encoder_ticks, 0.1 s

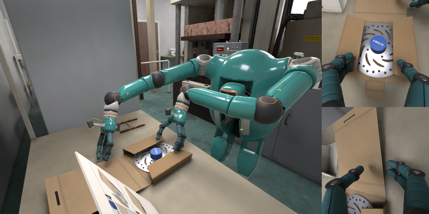R joints 83 41 -60 40 -84 52 -72, 751 -214 46, 49 37 -79, -6 -89 -46, 53, tips 0 -36 145, 12 35 147, -12 35 147. L joints 87 15 -69 89 -142 94 -7, 519 -96 53, 59 1 -81, -5 -100 -5, 102, tips 0 60 145, 12 -59 147, -12 -59 146. Torso joints 466. Base. Camera 932 314 447, -63 -68 -37, -72 69 -3
2992,2515,1368,2500,1096,2635,1231,53,0,-36,145,12,35,147,-12,35,147,3042,2215,1263,3066,434,3118,1973,102,0,60,145,12,-59,147,-12,-59,146,466,0,0,2048

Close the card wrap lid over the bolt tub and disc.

2991,2493,1367,2475,1095,2625,1221,53,0,-35,145,12,35,146,-12,35,147,3041,2214,1262,3064,434,3117,1973,107,0,63,145,12,-61,147,-12,-63,146,466,0,0,2048
